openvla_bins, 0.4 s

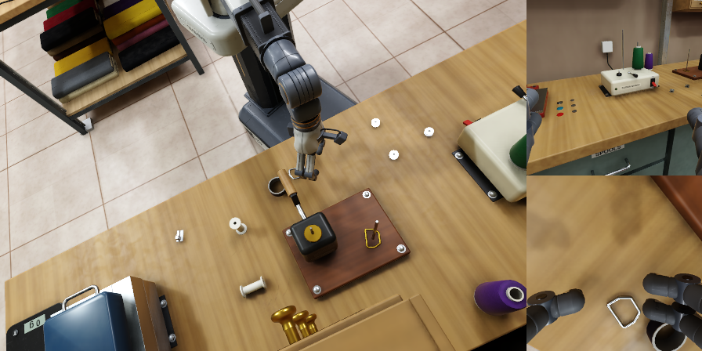R 127 -29 810, 24 56 79, -37 81 -45, 45, tips 0 -32 130, 12 30 131, -12 30 131. L 583 -655 796, 7 93 -36, -95 18 27, 126, tips 0 75 145, 12 -74 147, -12 -74 147. Camera 779, -23 -40 -88

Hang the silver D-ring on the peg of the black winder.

105 118 142 135 99 82 91 128 128 128 128 128 128 128 128 128 128 128 128 128 128 128 255 128 128 128 128 128 128 128 128 128
